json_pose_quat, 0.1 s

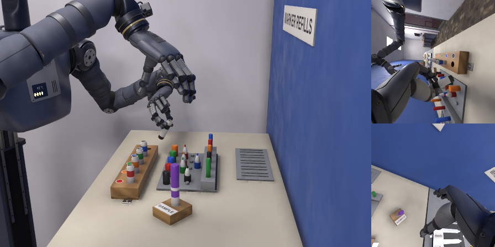R 580 -131 324, 0 0 -100, 100 0 0, 96, tips 15 -12 123, 21 106 124, 4 106 125, -13 107 122, -28 104 102. L 385 267 114, 62 -34 -71, 32 93 -17, 17, tips 15 -31 125, 24 -63 126, 7 -63 125, -10 -41 60, -21 -41 54. Base. Camera 945 -867 517, -38 87 -31, 92 39 -1
{"right": {"position": [0.580, -0.131, 0.324], "rotation": [0.001, -0.707, -0.707, 0.000], "gripper": 0.096, "thumb": [0.015, -0.012, 0.123], "index": [0.021, 0.106, 0.124], "middle": [0.004, 0.106, 0.125], "ring": [-0.013, 0.107, 0.122], "little": [-0.028, 0.104, 0.102]}, "left": {"position": [0.385, 0.267, 0.114], "rotation": [0.355, 0.118, 0.917, -0.140], "gripper": 0.017, "thumb": [0.015, -0.031, 0.125], "index": [0.024, -0.063, 0.126], "middle": [0.007, -0.063, 0.125], "ring": [-0.010, -0.041, 0.060], "little": [-0.021, -0.041, 0.054]}, "base": [0.000, 0.000, 0.000]}

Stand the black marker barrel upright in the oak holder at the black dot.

{"left": {"position": [0.370, 0.249, 0.118], "rotation": [0.412, 0.163, 0.884, -0.151], "gripper": 0.002, "thumb": [0.015, -0.038, 0.123], "index": [0.023, -0.059, 0.125], "middle": [0.006, -0.059, 0.124], "ring": [-0.010, -0.041, 0.059], "little": [-0.021, -0.040, 0.053]}}
